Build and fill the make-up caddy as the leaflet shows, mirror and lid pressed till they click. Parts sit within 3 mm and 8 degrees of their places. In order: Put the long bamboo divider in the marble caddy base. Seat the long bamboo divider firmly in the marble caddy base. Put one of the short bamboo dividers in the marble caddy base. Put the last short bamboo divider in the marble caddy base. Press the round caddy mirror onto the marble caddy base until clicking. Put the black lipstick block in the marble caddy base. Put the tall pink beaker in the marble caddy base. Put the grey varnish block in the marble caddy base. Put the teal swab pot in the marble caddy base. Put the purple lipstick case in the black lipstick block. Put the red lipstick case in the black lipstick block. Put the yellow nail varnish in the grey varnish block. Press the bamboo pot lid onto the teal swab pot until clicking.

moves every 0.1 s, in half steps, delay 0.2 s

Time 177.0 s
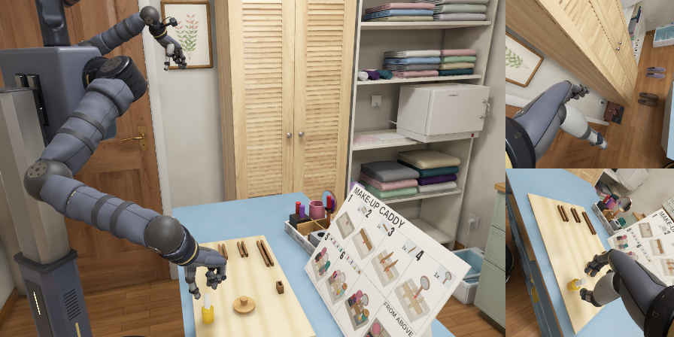C519 R464635422500600500562500579032t515523624i524570625m506570625r490541566l479539560e382568430 L414517638500600500451500413096t515512623i521394624m504394625r487393622l472396602e327500626

R500526500i500496500m500496500
R500514500t500503500i500496500m500496500
Rt500503500i500496500
Rt500503500i500496500m500496500
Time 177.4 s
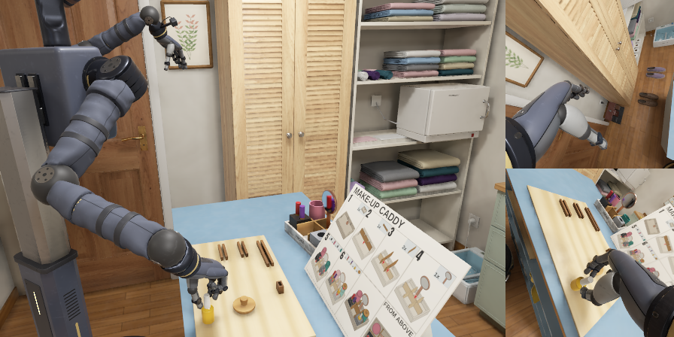C519 R464643422500600500562500579026t515526624i524567625m506567625r490541566l479539560e384571431 L414517638500600500451500413096t515512623i521394624m504394625r487393622l472396602e327500626

Rt500503500i500496500m500496500
Rt500503500i500496500
Rt500503500i500496500m500496500
Rt500503500i500495500m500496500
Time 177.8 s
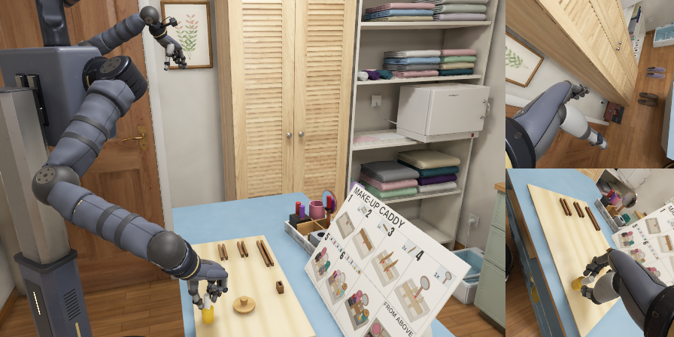C519 R464643422500600500562500579018t515530624i524562625m506563625r490541566l479539560e384571432 L414517638500600500451500413096t515512623i521394624m504394625r487393622l472396602e327500626

Rt500503500i500495500
Rt500504500i500495500m500496500
R500498500t500499500i499500500m500496500
R500484500t500503499i499498499m500499500
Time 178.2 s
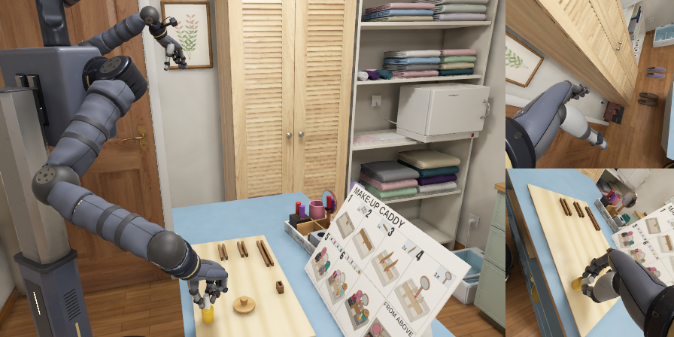C519 R464643422500600500562500579010t515533624i524557626m506558625r490541566l479539560e384571432 L414517638500600500451500413096t515512623i521394624m504394625r487393622l472396602e327500626

R499470498t501509497i498496498m500498498r500500498l500500498
R499466498t501512497i499495498r500500497l501500497
R500468500t501510497m500497498
R500480500m499496499r500500497l501501497
